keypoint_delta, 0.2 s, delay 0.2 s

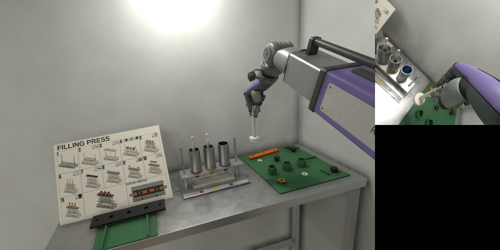R 217 217 739, 1 100 -1, -33 1 94, 0, tips 15 41 122, 16 62 122, 6 33 74, -8 28 65, -17 31 57. Base. Camera 1366, -4 29 96, 99 14 0

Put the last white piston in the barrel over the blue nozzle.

R407466526499501502499501502t502517493i502483495m501499497r500501499l500500501 B500500500
